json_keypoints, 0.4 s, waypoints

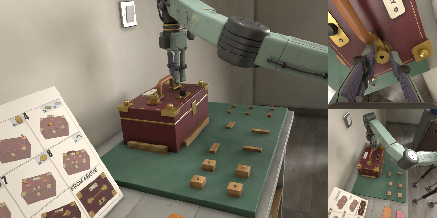R 793 -20 984, 0 0 -100, 89 -45 0, 28. Camera 333 851 1223, 48 -81 -34, -87 -48 -8
{"arm": {"points": [792.5, -20.3, 1104.2, 771.6, -9.8, 984.1, 814.4, -31.2, 984.3]}}

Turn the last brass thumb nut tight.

{"arm": {"points": [791.8, -20.5, 1104.6, 764.9, -32.0, 984.5, 819.4, -8.3, 984.8]}}
